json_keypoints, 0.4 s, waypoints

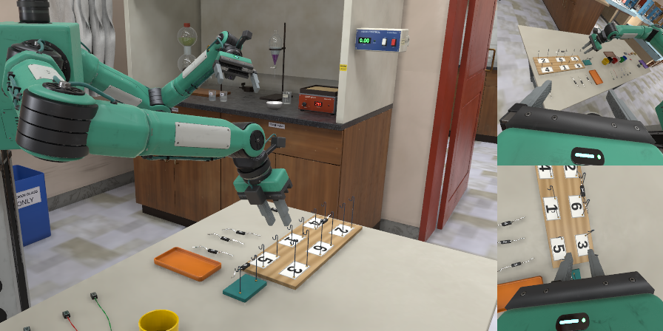R 569 -452 135, 43 9 -90, 64 -73 23, 30. L 601 53 361, -4 -87 -50, -96 -11 26, 110. Camera 253 -1374 560, 25 92 -30, 97 -25 1
{"right": {"points": [518.0, -463.3, 242.7, 552.8, -434.1, 128.9, 585.1, -470.8, 140.5]}, "left": {"points": [605.3, 156.8, 420.5, 538.5, 45.6, 378.0, 663.2, 59.8, 344.0]}}

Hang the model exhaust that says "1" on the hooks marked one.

{"right": {"points": [654.4, -390.5, 225.8, 690.0, -357.6, 113.1, 722.2, -394.7, 123.7]}, "left": {"points": [604.4, 157.5, 420.3, 537.8, 46.2, 377.8, 662.5, 60.4, 343.9]}}
